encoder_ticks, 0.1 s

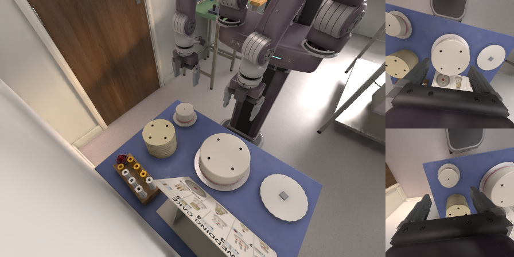R joints 5 25 21 123 0 11 -5, 352 -217 274, 0 0 -100, 0 100 0, 94. L joints -19 26 20 105 0 28 19, 408 67 305, 0 0 -100, 0 100 0, 94. Torso joints 823. Base. Camera 847 188 765, -48 -35 -80, -60 80 0
2109,2328,2292,3442,2048,2178,1986,94,1828,2349,2278,3247,2048,2365,2268,94,823,0,0,2048

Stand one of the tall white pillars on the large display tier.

2110,2328,2292,3442,2049,2179,1985,94,1828,2349,2278,3247,2048,2366,2268,94,823,0,0,2048
